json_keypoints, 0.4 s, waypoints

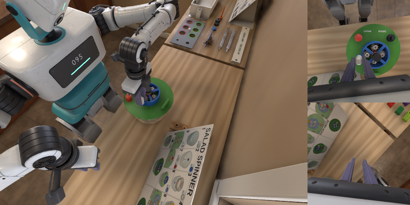R 369 -260 202, 0 0 -100, -84 -55 0, 28. L 372 47 194, 1 0 -100, -7 100 0, 24. Base. Camera 594 -219 745, -26 44 -86, 87 49 -1
{"right": {"points": [369.6, -260.0, 321.9, 389.4, -247.0, 201.8, 349.0, -273.4, 201.9]}, "left": {"points": [370.6, 47.9, 314.5, 369.9, 69.5, 194.4, 373.1, 25.4, 194.6]}, "base": [0.0, 0.0, 0.000]}

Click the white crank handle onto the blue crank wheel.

{"right": {"points": [370.6, -259.7, 322.5, 390.4, -246.8, 202.4, 350.0, -273.2, 202.6]}, "left": {"points": [371.3, 49.2, 319.6, 370.8, 59.0, 199.5, 372.2, 38.9, 199.6]}, "base": [-0.2, 0.0, 0.000]}
